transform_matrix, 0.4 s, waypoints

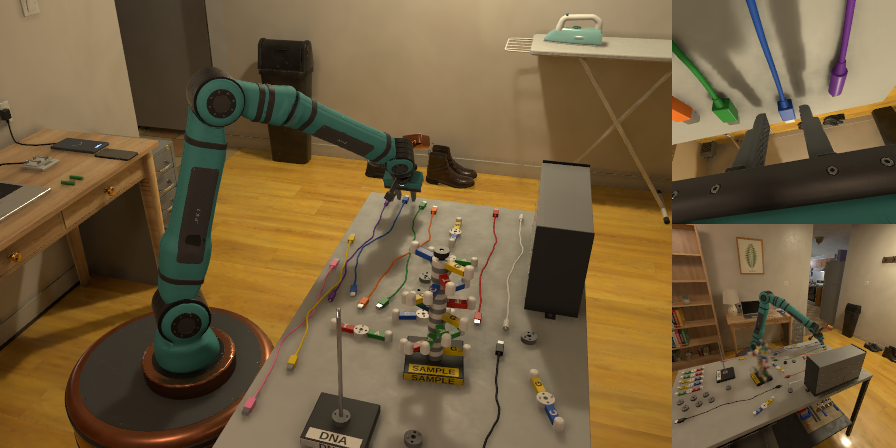R 550 561 24, 0 56 -83, -100 0 0, 35. Base. Camera 917 -1151 897, -29 82 -49, 95 32 -2
matrix: 0.001 -1.000 -0.004 0.550 -0.830 -0.003 0.558 0.561 -0.558 0.002 -0.830 0.024; gripper: 0.035
base: 0.000 0.000 0.000

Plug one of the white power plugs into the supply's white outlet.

matrix: -0.172 -0.971 0.163 0.704 -0.697 0.237 0.677 0.552 -0.696 0.003 -0.718 0.080
